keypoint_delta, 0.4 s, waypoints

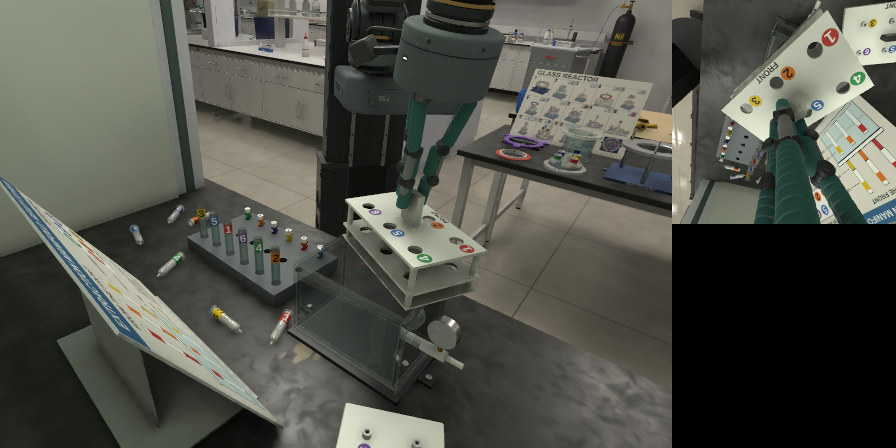R 104 212 476, -7 99 15, 40 17 -90, 15. Camera 485, 2 48 88, 100 -5 0

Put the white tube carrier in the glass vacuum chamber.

R468502519485501476486497510
